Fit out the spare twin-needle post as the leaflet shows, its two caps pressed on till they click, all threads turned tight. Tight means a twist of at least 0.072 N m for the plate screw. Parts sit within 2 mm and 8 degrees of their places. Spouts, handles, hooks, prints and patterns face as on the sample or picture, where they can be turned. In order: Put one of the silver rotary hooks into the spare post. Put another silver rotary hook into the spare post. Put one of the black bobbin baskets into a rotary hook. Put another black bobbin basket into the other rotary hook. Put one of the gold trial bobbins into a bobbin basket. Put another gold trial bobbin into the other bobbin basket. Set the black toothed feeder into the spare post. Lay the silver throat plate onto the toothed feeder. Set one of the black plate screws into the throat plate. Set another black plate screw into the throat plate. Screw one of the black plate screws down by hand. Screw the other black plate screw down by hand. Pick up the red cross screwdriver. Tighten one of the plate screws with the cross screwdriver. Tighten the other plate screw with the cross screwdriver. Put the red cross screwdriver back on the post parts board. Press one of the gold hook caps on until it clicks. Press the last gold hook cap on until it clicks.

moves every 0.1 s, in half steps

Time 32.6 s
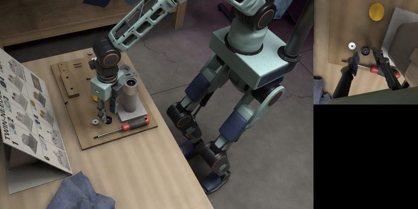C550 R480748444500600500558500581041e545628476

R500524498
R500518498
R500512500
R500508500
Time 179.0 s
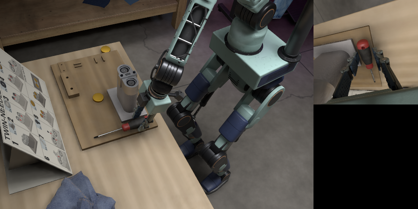C550 R508751439475596509542519411041e560615476

R507466496
R508448492500498498500
R507436486
R499414486499498494500
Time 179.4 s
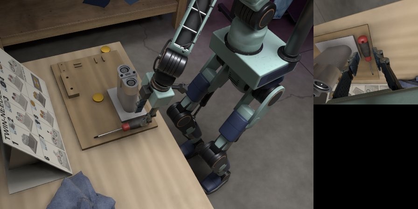C550 R510738437476597508543518411041e564610481

R489398488498496492512
R467394500498494490500
R446406513500494490500
R422438533499494488500
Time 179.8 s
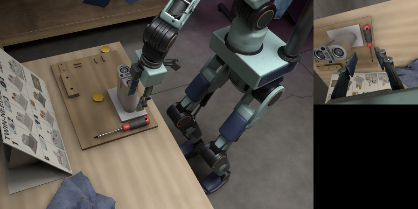C550 R504719438481598506547515413053e566605490

R406472552497494488500
R400506563497496488500
R405528566498496490500
R413548566496494491500
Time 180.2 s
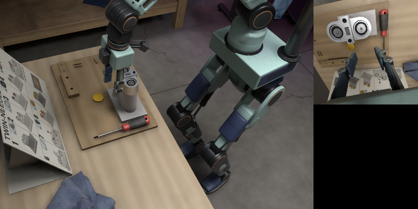C550 R484718450490599504551509414053e554611495

R421560564496494491500
R431572562496494493500
R446582556496494493500
R468586547499496494500
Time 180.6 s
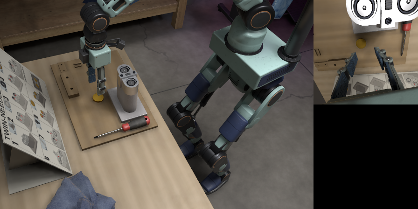C550 R468736465498600500556501417053e539622500

R490582533499498496500e463538517
R508560517500498498500
R516538506
R512518499
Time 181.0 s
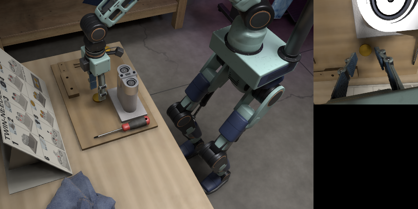C550 R469747468500600500557500418053e533628503

hold
hold
hold
R499510502
R497520505
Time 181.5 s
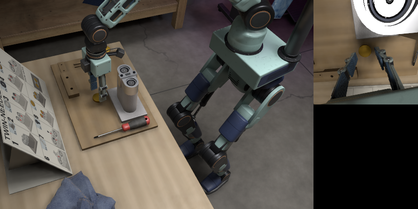C550 R469748468500600500557500418053e533629502

R499522504
R500518502
R500512500498500500500
R500508500
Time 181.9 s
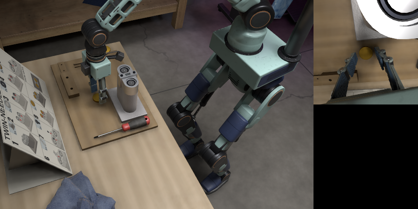C550 R469752469500600500557500418053e532630502

R500504500
hold
R500502500500500500484
hold
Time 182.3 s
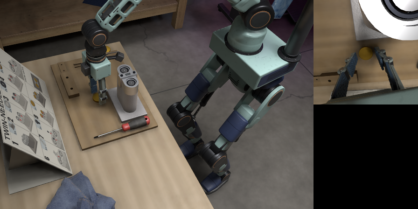C550 R469753469500600499557500418053e532631502

R500500500
hold
hold
hold
R500482500500496500500
